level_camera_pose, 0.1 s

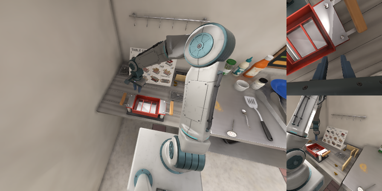R -44 562 445, -3 100 -4, -81 -1 59, 28. Base. Camera 717, 0 82 57, 100 0 0
R489640361497600496419499559028 B500500500

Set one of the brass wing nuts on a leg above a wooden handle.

R502644368494600495435500576028
